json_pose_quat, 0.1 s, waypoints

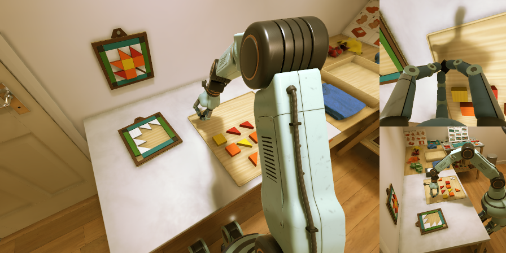R 532 -119 71, 16 17 -97, -63 -74 -23, 14, tips 0 -12 145, 16 7 146, -14 5 146. Base. Camera 45 177 664, 58 -27 -77, -43 -90 0
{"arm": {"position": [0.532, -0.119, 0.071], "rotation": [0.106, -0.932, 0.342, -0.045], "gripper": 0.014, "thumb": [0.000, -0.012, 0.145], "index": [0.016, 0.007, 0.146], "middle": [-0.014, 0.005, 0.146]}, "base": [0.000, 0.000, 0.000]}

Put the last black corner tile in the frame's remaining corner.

{"arm": {"position": [0.515, -0.022, 0.071], "rotation": [0.120, -0.967, 0.221, -0.021], "gripper": 0.001, "index": [0.009, 0.006, 0.143], "middle": [-0.007, 0.004, 0.143]}, "base": [0.001, 0.000, -0.001]}
